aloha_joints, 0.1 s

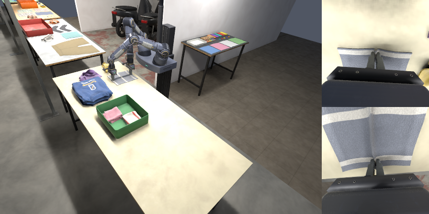R joints -37 60 -13 119 -30 13 60, 332 -34 18, 0 0 -100, 0 -100 0, 5. L joints -29 77 -14 64 -5 48 28, 554 -34 18, 0 0 -100, -1 -100 0, 4. Torso joints 576. Base. Camera 1268 1503 1045, -53 -55 -64, -76 64 8
[-0.505, 1.347, -0.252, 1.119, -0.095, 0.830, 0.492, 0.04, -0.649, 1.048, -0.222, 2.083, -0.532, 0.229, 1.055, 0.04, 0.576, 0.000, 0.000, 0.000]

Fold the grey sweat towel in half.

[-0.504, 1.306, -0.242, 1.142, -0.090, 0.840, 0.481, 0.00, -0.662, 1.001, -0.213, 2.091, -0.521, 0.287, 1.050, 0.03, 0.576, 0.000, 0.000, 0.000]
